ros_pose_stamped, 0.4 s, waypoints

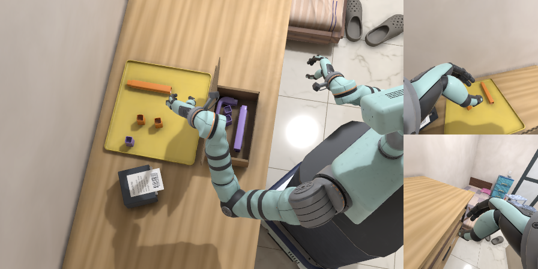R 391 -150 931, 51 24 -83, 61 -78 15, 33, tips 13 16 104, 18 62 105, 4 62 105. L 544 282 1076, 50 -45 -75, -70 -72 -3, 33, tips 12 -16 104, 18 -62 105, 4 -62 105. Base. Camera 39 591 2567, 24 -18 -95, -64 -76 -2
right_pose: {position: {x: 0.3907, y: -0.1498, z: 0.9309}, orientation: {x: -0.896, y: -0.333, z: -0.294, w: 0.025}}
right_gripper: {position: 0.0330}
right_thumb: {thumb_x: 0.0128, thumb_y: 0.0165, thumb_z: 0.1044}
right_index: {index_x: 0.0177, index_y: 0.0620, index_z: 0.1052}
right_middle: {middle_x: 0.0036, middle_y: 0.0621, middle_z: 0.1055}
left_pose: {position: {x: 0.5445, y: 0.2816, z: 1.0762}, orientation: {x: 0.864, y: -0.356, z: 0.336, w: 0.119}}
left_gripper: {position: 0.0332}
left_thumb: {thumb_x: 0.0124, thumb_y: -0.0163, thumb_z: 0.1043}
left_index: {index_x: 0.0180, index_y: -0.0621, index_z: 0.1050}
left_middle: {middle_x: 0.0036, middle_y: -0.0622, middle_z: 0.1054}
base: {forward: 0.0000, left: 0.0000, turn_left: 0.000}

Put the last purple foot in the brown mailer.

right_pose: {position: {x: 0.3910, y: -0.1498, z: 0.9308}, orientation: {x: -0.896, y: -0.332, z: -0.294, w: 0.024}}
right_gripper: {position: 0.0332}
right_thumb: {thumb_x: 0.0130, thumb_y: 0.0161, thumb_z: 0.1045}
left_pose: {position: {x: 0.5863, y: 0.3883, z: 0.9805}, orientation: {x: 0.857, y: -0.398, z: 0.297, w: 0.140}}
left_thumb: {thumb_x: 0.0122, thumb_y: -0.0161, thumb_z: 0.1043}
base: {forward: 0.0000, left: 0.0001, turn_left: 0.000}
